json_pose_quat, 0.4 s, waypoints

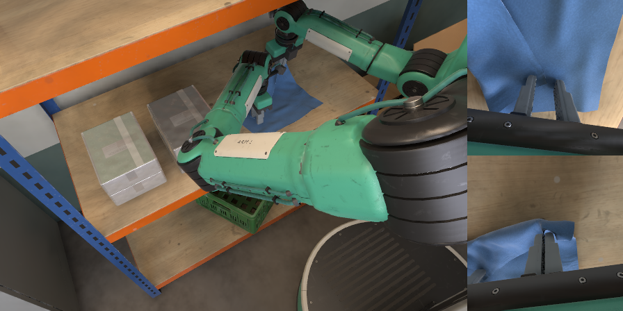R 717 -34 681, 19 0 -98, 7 -100 2, 2. L 624 112 614, 0 -1 -100, -100 7 -1, 25. Camera 5 480 1412, 54 -23 -81, -49 -87 -7
{"right": {"position": [0.717, -0.034, 0.681], "rotation": [0.005, 0.995, 0.033, 0.098], "gripper": 0.002}, "left": {"position": [0.624, 0.112, 0.614], "rotation": [0.002, 0.681, -0.732, 0.006], "gripper": 0.025}}

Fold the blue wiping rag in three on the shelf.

{"right": {"gripper": 0.000}, "left": {"position": [0.634, 0.110, 0.615], "rotation": [0.003, 0.680, -0.733, 0.005], "gripper": 0.007}}
